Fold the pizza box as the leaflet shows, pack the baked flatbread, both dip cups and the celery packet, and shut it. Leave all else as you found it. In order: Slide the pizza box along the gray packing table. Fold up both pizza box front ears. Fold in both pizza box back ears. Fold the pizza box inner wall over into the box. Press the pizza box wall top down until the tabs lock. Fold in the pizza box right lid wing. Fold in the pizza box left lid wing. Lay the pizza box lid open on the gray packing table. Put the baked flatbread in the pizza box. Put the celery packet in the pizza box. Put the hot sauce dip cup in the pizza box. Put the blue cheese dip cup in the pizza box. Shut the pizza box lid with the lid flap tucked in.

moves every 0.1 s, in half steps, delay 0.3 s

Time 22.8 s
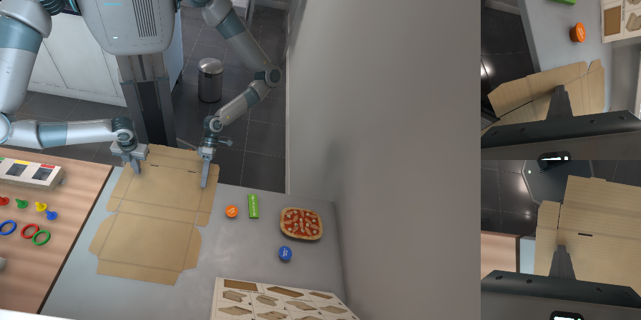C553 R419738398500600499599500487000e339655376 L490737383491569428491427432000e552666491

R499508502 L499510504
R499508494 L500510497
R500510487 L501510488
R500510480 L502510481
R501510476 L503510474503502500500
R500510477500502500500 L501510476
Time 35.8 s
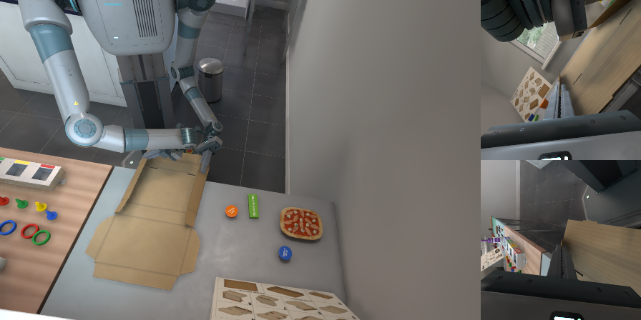C553 R423735416428569510568573490002e395660385 L487733399486499401431572509002e451696527

R483500502490498416500 L524490496514498582500
R483502502492498420500 L524494496514498577500
R486504502493500434500 L521496496511498564500
R492506501496500456500 L514498498508498542500
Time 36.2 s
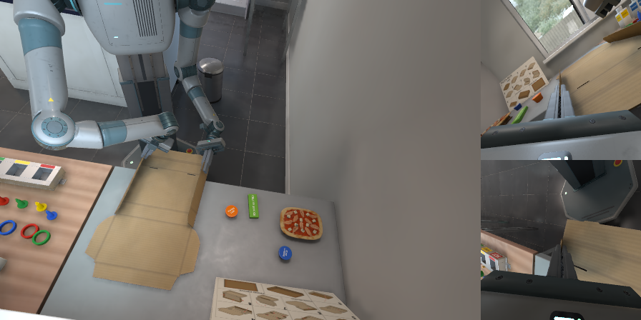C553 R421734417458591505590543487002e380649372 L489731398486498401410541512002e455696529

hold
L504500501
R502508501501500498500 L503500502502500501500
hold
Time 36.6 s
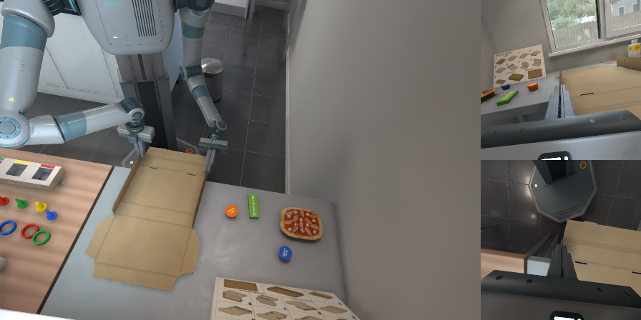C553 R419733417497600499599503487002e354648369 L492730397487499401401503513002e462696531

hold
L502500501
L502500501501500498512
hold
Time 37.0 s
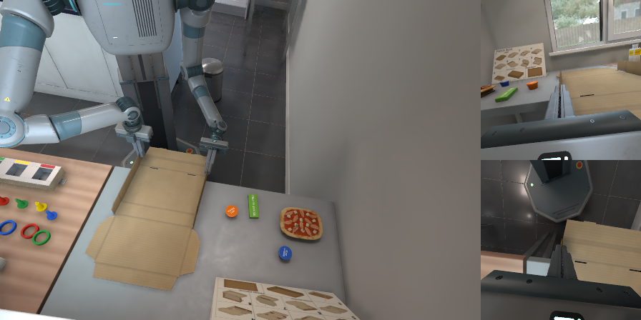C553 R419733417499600499599501487002e352648369 L493730397487499401401500513002e462696532

hold
hold
hold
hold
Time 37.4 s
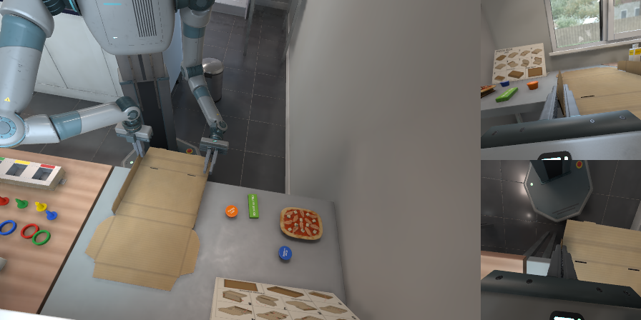C553 R419733417499600498599501487002e352648369 L493730397487500401401500513014e463696532

hold
Le529498515
Le555496528
Le574494532
Le576492529
Le573492524
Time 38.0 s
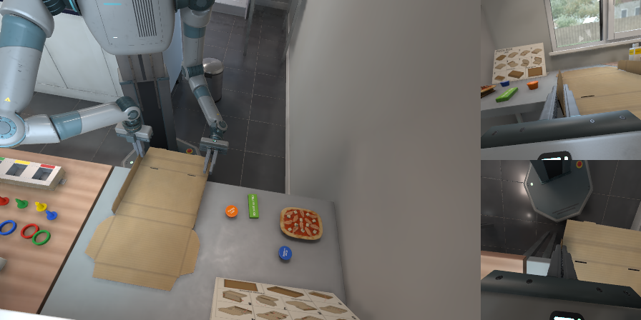C553 R419733417499600498599501487002e353648369 L493730397487500401401500513014e463696532

Le569492519
Le566492516
L499498502500500500500e563490511
L500500503508500499500e569486519
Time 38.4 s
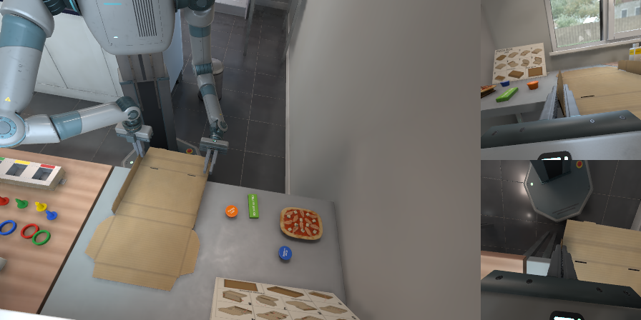C553 R419733417499600498599501487002e352648370 L493730397487500401401500513014e475695537

L499502507522500497500
L500502513536500496500
L501502518551500494500
L501502521556500493500
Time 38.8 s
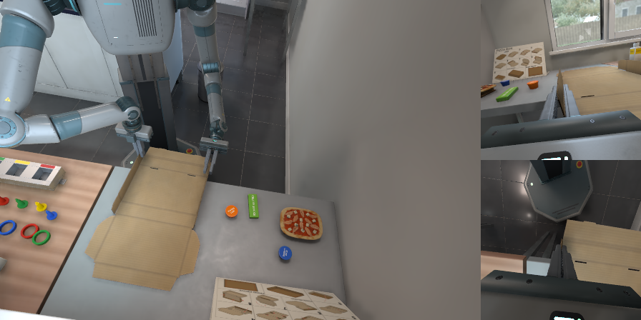C553 R419733417499600498599501487002e352648370 L493730397487502401401500513014e486694540

L503502522562500492500
L503508525565500492500
L504510524570500491500
L504512524574502490500
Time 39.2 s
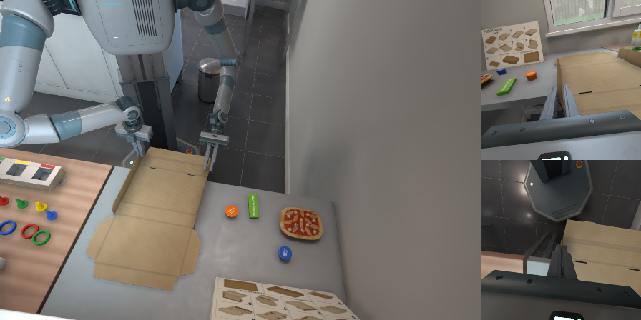C553 R419733417499600498599501487002e352648369 L493730400488529405401500512014e511686544

L504512521580502489500
L502510520583502488500
L499508517584502490500
L496506515581504490500
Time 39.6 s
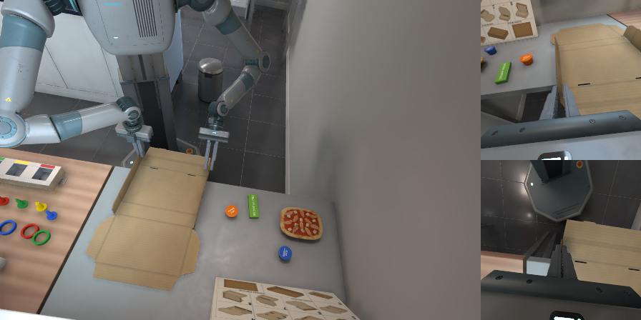C553 R419733417499600498599501487002e352648369 L494732403491563423401500511014e543672527

L496504512577502492500
L495502509572502493500
L495502506563500494500
R500506500502500497500 L496500505555502495486
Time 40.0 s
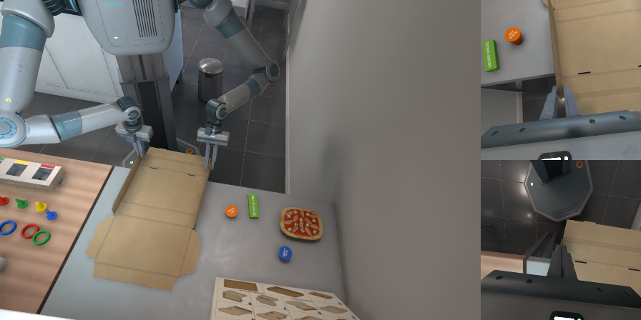C553 R419733417499600498599501487002e353648369 L495734406496591460401501512014e551668502

R499508502501500488500 L496500502539502505500
R498510503500500477500 L499498502524502518500
R495510503499500479500 L502498501512500520500
hold
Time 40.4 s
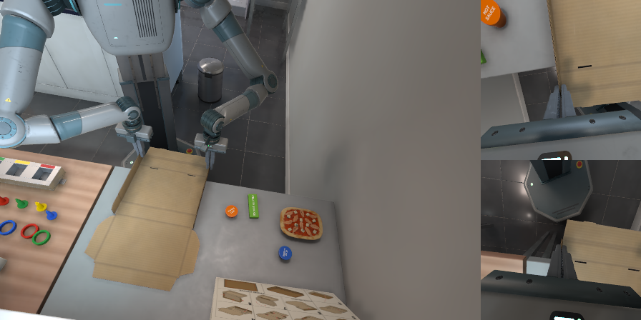C553 R419733417500600499599500487002e352648370 L495734408499600494401500513003e547669481

R498508503501500496500 L499496502
R499504504 L497494500
R499500504 L499490502
R500492503 L497484500503498500500
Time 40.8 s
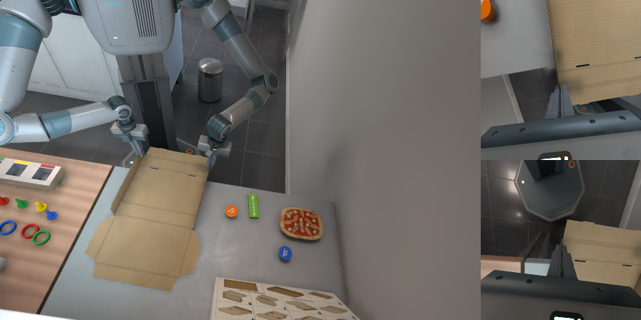C553 R419733417510599498599490487002e344648371 L495734408490599500401490513002e548668479

R504488501503516500500 L492482501504482501500
R512486497504540498500 L484482500504460501500
R519488495505562497500 L476486502507440501500
R525492491505576497500 L471490498507424501500
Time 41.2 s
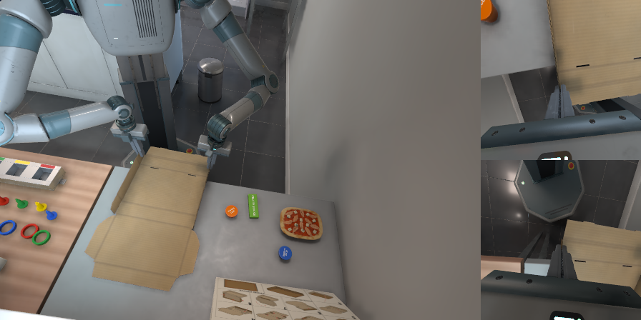C553 R419732417510599499599490487002e344648371 L495733408490599501401490512002e548668478

R525494487508586496500 L468494495510414500500
R526496480508594496500e491536528 L467496490510406500500
R524496476509600495500 L468496483510400500500
R522498469511604496500 L470498477510396500500
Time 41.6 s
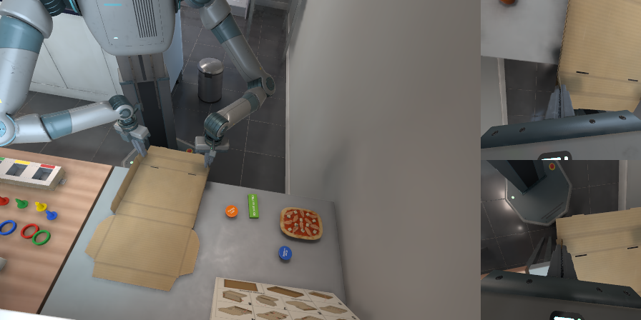C553 R422730416510599499588490454002e343652373 L491731407489599502403490478002e544671478

R516500467511608496500 L473500473513392500500e450530479
R513502464512612497500 L476502469513388500500e463518473
R504504462512614497500 L482502465511386499500e475506467
R500504462511614499500 L490502461512386497500e454520474
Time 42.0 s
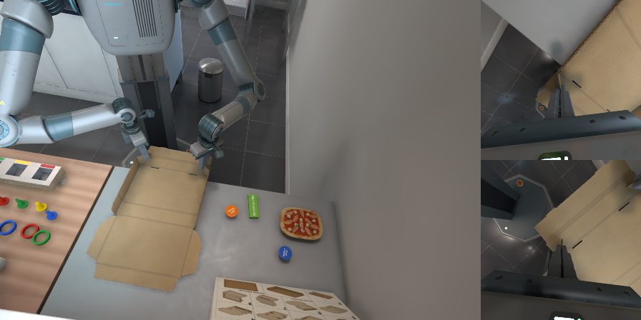C553 R426730412512599499549493413002e341658378 L486730404488599502430493429002e535678477

R492506461511612499500 L495502461512388497500e435530479
R486506463513610500500 L501504463511390496500e424536484
R482508465512608504500 L506508464509392492500e427532483
R479510468510604510500 L510510467507396485500e431528481
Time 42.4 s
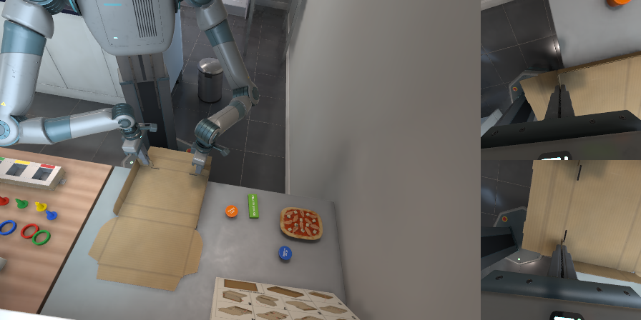C553 R428731405512599499486500401002e338665385 L483731398487599502488501401002e529681472

R478512476509598515500 L515510471505402481500e435522479
R478512480508592516500 L517508475503408480500e438520482
R475510486506584515500e510514513 L519506479502416484500e447516484
R476510489505574509500e499502502 L520502485501424488500
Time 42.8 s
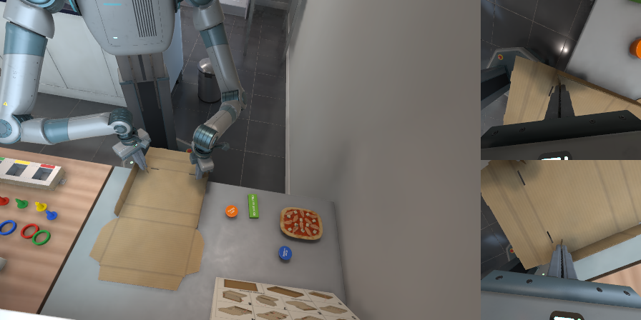C553 R425732399509600498431505427002e335670392 L484732392491600500547505412002e517687470

R481508492503552505500e492496497 L515500491502446494500
hold
R491508498 L502500501504490498500
hold
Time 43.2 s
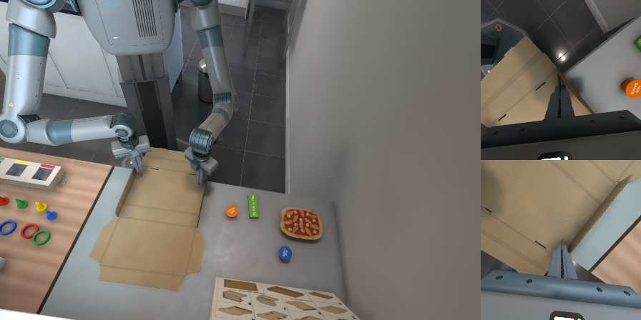C553 R422732397501600499406500467002e337674395 L487733388499600499583500444002e507690468

hold
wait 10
L499498502
L497498500
hold
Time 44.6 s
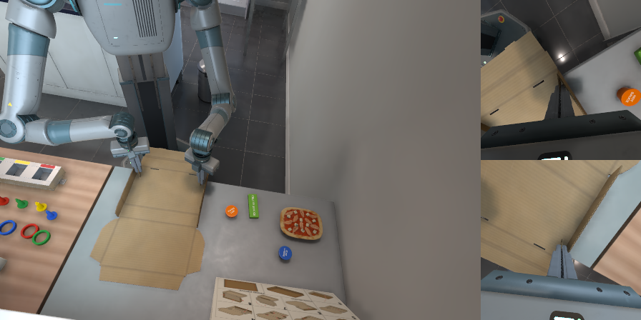C553 R421732397500600499404500473002e336674394 L488734388500600499587499451002e505691468

L496498502506500499500
L498498503
hold
hold
L499498502506498499500
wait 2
R497508500502500501500 L498500503506504499500
R502508501503482500500 L492500507504522501500
R509508502501458498500 L485498509505546504500
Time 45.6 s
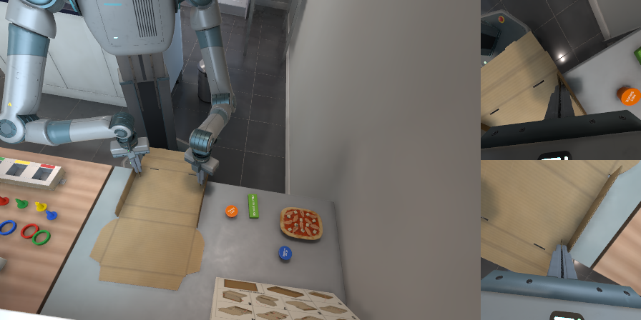C553 R421732397500600499404500473002e336673394 L488733388500600499587499451002e505691468

R516506505499432492500 L480496512505568509500
R519504508497416488500 L478496516505584514500e552480498
R520504513494404482500 L480494520502594517500e563476504
R518502516491398483500 L483494522498600519500e583464504
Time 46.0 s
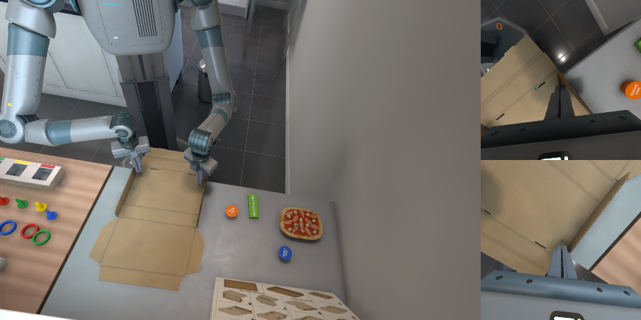C553 R422732397501600499408500461002e337673393 L486733389499600499579500438002e506690468

R517504521490396487500 L487494526496600515500e589458503
R514506521488398493500 L492496527495596509500e583458501
R510508520488406499500 L495498526495588503500e564466502
R505508517490420500520 L498500522489576501520
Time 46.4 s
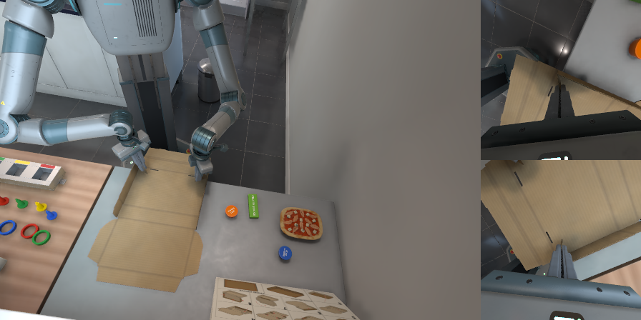C553 R425732399510600499440505420002e335668388 L483733391490599501536505407002e516686468

R503508510493444499500 L499500514492552501500
hold
R499500504
hold
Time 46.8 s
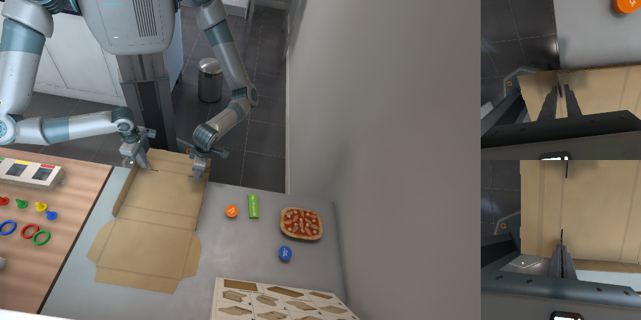C553 R427732402511599498485500401016e337663383 L482733396488599502488500401022e528680469

hold
hold
hold
hold
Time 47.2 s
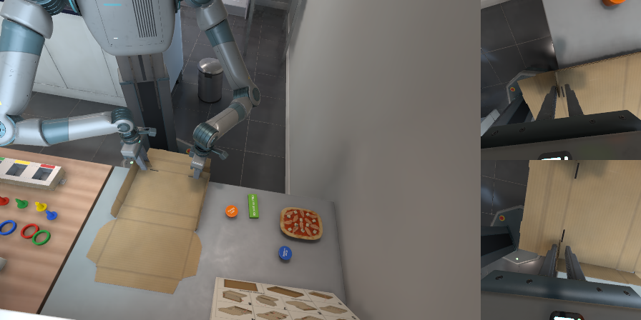C553 R427733403512599498494499400022e337662382 L482733396488599501480499402022e530679469

R500484503 L500486500
R500468500500502500500 L500470500500502500500
R496446492500510500500 L500448490500508497500e515476468
R490432477502522501505 L500434477498518496505e532452443
R483434451503544505500 L502434448498538493500e543422409
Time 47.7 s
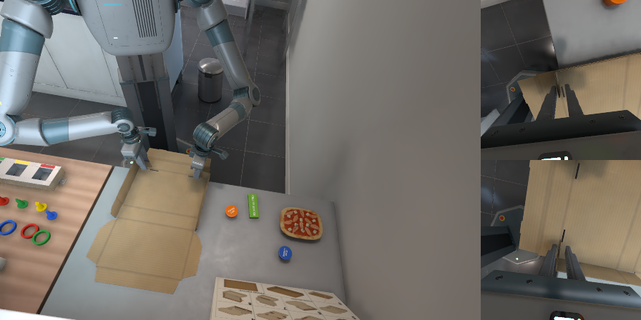C553 R427732403512599498494499400022e337662382 L482732396488599502481499402022e530679469

R475448425505566509505 L506444421496558492504e532414391
R466468400507588511500 L508464392496578489500e508416379
R459482387509602512503 L509478375494590488504e484424381
R454492380507608511500 L508490367493598489500e469428384
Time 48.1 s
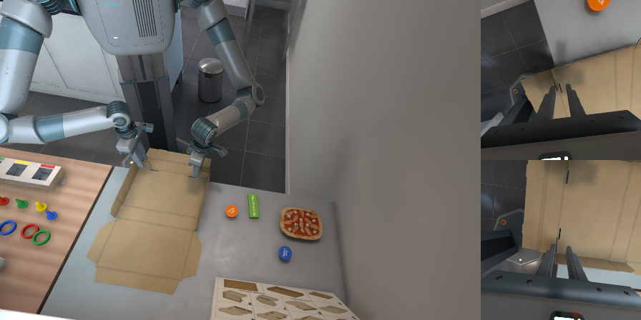C553 R426723400511599498483500401027e336658380 L482723392490599501472499404027e534673462

R454498377505610509500 L508496364492602491500
R453506375503610505500 L510506363494604495500
R453512372502610504503 L511512366495606496500
R457514377500604503500 L512514375497600500500
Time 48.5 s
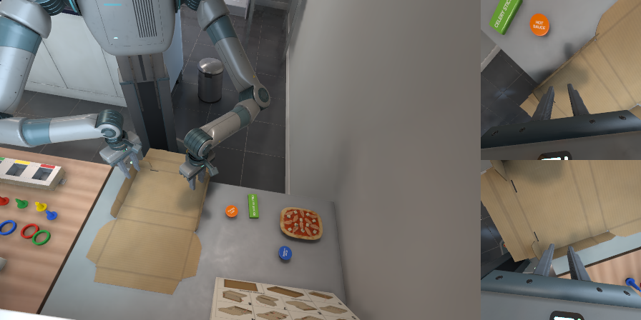C553 R420719382503600499435501424034e333656379 L484719373497600502431499428035e533660442

R459514390499594502500 L509512388497590500503
R470512415497572500500 L507510417497568500500
R480508444497550500500 L505506445497546500500
R489502471497526500500 L503504474497524500500
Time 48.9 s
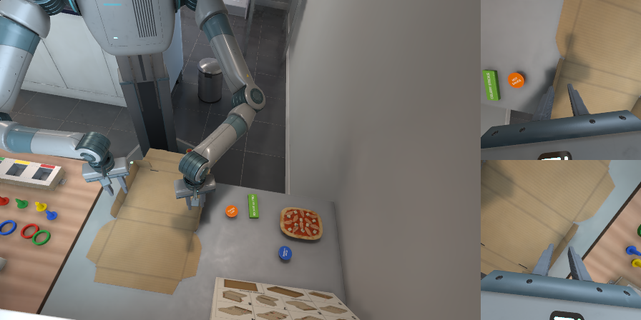C553 R412720361500600501403500477037e330655380 L486721350500600501402500479035e525649426

L502500491
hold
R502498501
L500498503498500499500
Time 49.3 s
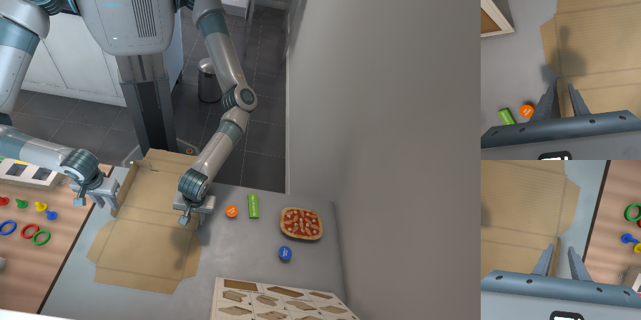C553 R408722349500600501401500512037e329656380 L486722339500600501401500511038e517644418

L500500503
hold
hold
hold
